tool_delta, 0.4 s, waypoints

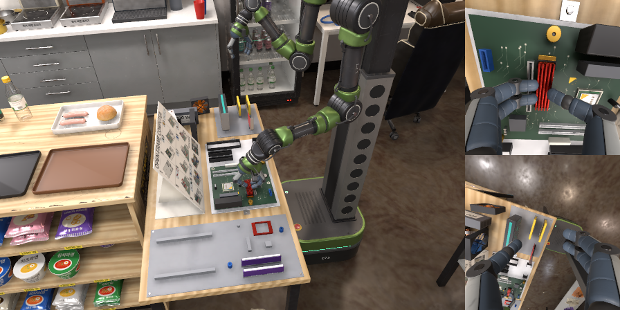R 6 773 1654, 0 100 0, 86 0 50, 65, tips 0 -42 145, 12 40 146, -12 40 146. L 24 1039 1002, -3 100 0, -99 -3 -13, 12, tips 0 15 129, 12 -14 131, -12 -14 131. Base. Camera 1068, -3 65 76, 100 4 0

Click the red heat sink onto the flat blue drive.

R500500500500500500501t500500500i500500500m500500500 L499495515501500500488t500495498i500505498m500504498 B500500500
